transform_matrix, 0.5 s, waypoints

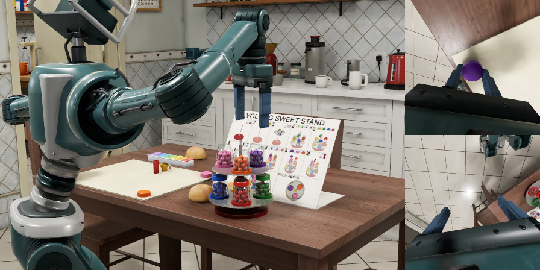R 339 -362 371, -1 0 -100, 0 100 0, 110. L 96 709 40, 0 1 -100, 99 -16 0, 44. Base. Camera -233 -1522 575, 36 92 -18, 93 -37 -2
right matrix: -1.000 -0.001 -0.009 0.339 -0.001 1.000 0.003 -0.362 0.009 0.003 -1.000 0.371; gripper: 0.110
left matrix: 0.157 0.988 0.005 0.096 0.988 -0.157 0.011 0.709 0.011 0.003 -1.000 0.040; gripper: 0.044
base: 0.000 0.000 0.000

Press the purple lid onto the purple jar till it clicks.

right matrix: -1.000 -0.001 -0.009 0.339 -0.001 1.000 0.003 -0.362 0.009 0.003 -1.000 0.370
left matrix: 0.203 0.979 0.008 0.207 0.979 -0.203 0.006 0.576 0.008 0.006 -1.000 0.114; gripper: 0.034
